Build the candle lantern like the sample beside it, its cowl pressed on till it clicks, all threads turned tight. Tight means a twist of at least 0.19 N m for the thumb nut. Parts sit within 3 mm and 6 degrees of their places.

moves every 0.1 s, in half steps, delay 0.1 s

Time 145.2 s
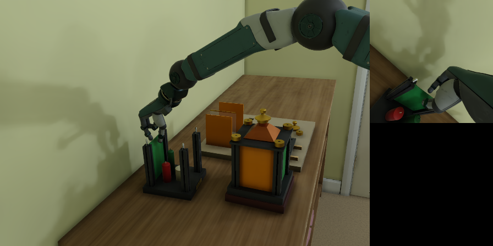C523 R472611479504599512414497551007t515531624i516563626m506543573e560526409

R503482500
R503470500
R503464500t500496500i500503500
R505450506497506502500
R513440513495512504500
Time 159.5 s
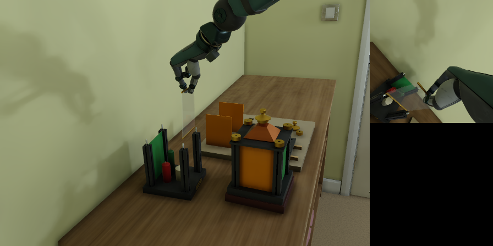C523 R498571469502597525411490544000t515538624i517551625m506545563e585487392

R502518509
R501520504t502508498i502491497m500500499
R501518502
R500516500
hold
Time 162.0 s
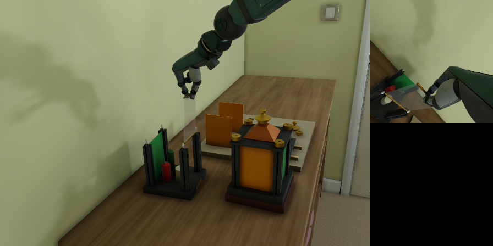C523 R499576472501597525412489546000t516537625i518550625m506545562e584489394

R498500497
hold
R499502498
R500504500
R500508500
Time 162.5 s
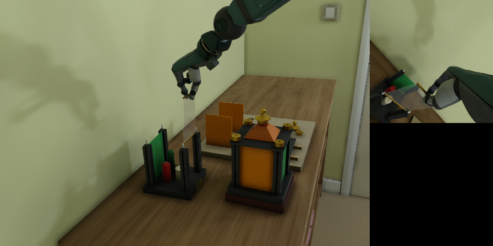C523 R498576471501597525412489546000t516537625i518550625m506545562e583489394

R500510500
R500512500
R501510502
R501510502
R501508502
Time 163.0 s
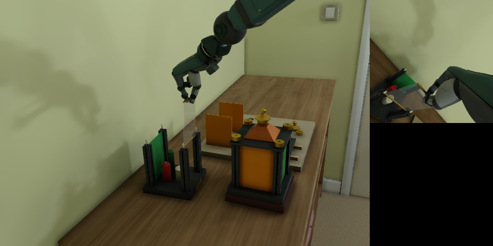C523 R498579472501597525412489546000t516537625i518550625m506545562e583490395

R501508502
R500506500
hold
Rt502509497
hold
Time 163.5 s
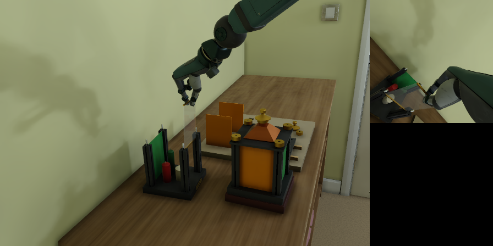C523 R499581472501597525412489546000t516537625i518550625m506545562e582490396

hold
R499504496
R498512491
R499516488499498498500
R497516490
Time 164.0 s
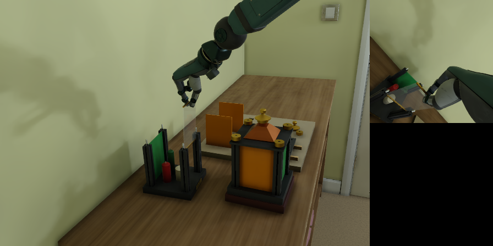C523 R498582471501597525412489546000t516537624i518550625m506545562e582491396

R498520491
R498528494
R499544496
R499560498
R500570500500500500500
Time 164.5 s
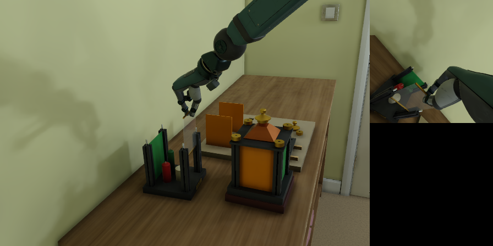C523 R498591469502597524411490545000t516537624i518550625m506545562e579494398

R500572500
R502568499
R502560499
R502544499
R502526499
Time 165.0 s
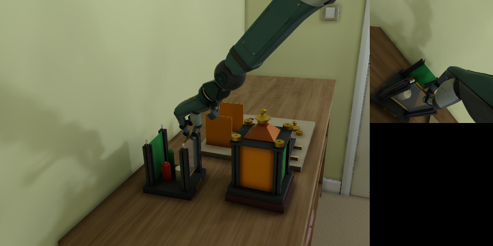C523 R498608469502597524411490545000t516538624i518551626m506545562e573501403

R502510499
hold
R502500499
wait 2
Rt501506498i500493497
Rt501502499i500498499
